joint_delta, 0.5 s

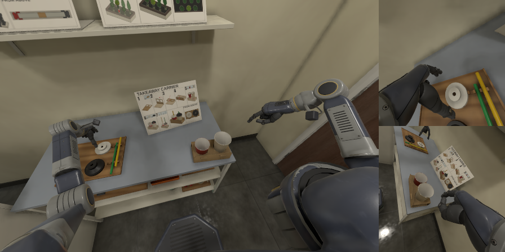R joints 90 71 -66 85 98 -89 -52, 409 -450 283, 0 0 -100, 72 69 0, 0, tips 33 78 95, 29 110 122, 6 40 64, -10 37 59, -22 37 55. L joints 27 49 -12 50 11 -61 -3, 665 409 118, -1 0 -100, -97 -26 1, 96, tips 15 12 123, 23 -106 124, 6 -107 125, -10 -40 66, -21 -39 60. Torso joints 660. Base. Camera 110 -20 719, 64 -16 -75, -24 -97 0

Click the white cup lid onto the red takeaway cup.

Rt500500501i500500500m500500500r500500500l500500500 L497484505413505605484471t500481501i500519501m500518500r500500500l501500501 B500500500
